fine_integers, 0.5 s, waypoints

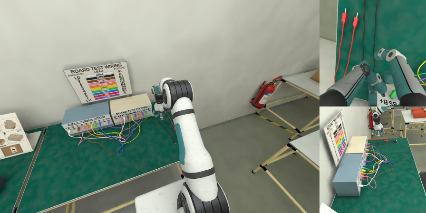R 671 -86 974, -12 -11 -99, 62 77 -16, 39, tips 0 28 100, 17 -6 147, 16 22 109, -16 22 108, -18 -5 147. Base. Camera 22 160 1731, 69 -24 -68, -32 -95 0
67107,-8627,97370,-10217,-28841,2270,3913,0,2798,9986,1742,-602,14680,1613,2221,10862,-1602,2206,10816,-1751,-516,14650,0,0,0

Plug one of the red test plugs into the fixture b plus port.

64381,-16700,94732,-19776,-20748,3774,3939,0,2851,9981,1757,-553,14632,1571,2215,10902,-1558,2224,10783,-1817,-522,14625,8,11,5
